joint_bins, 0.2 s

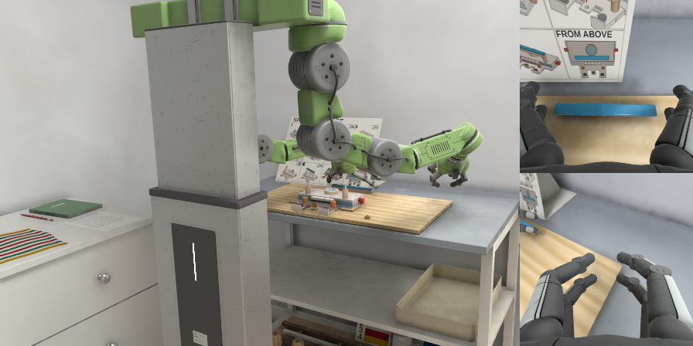R joints 29 3 54 43 69 -87 53, 664 -334 100, 67 39 -64, 50 -87 0, 31, tips 18 -24 147, 18 23 147, -18 23 146, -18 -23 147. L joints -22 8 48 39 -1 -63 133, 708 8 51, 69 -1 -72, -2 -100 0, 126, tips 19 96 132, 18 -95 133, -18 -95 133, -18 96 133. Torso joints 691. Base. Camera -973 -782 485, 79 58 -21, 58 -81 -5

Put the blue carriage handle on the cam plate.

128 128 128 128 128 128 128 62 128 128 128 128 128 128 128 128 128 128 128 128 128 129 124 126 125 134 128 255 128 128 128 128 128 128 128 128 128 128 128 128 128 128 128 128
